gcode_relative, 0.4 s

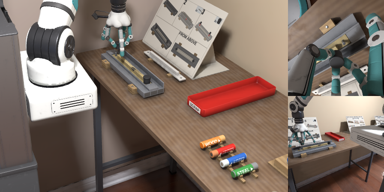R 447 462 961, 0 0 -100, 99 10 0, 21, tips 0 -18 145, 88 -29 146, 11 16 146, -11 15 145, -88 -29 146. Camera -212 -1262 1812, 35 78 -51, 92 -40 2

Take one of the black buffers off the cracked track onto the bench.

G91 G1 X7.3 Y-85.1 Z0.8 A0.0 B0.0 C0.0 S5.7
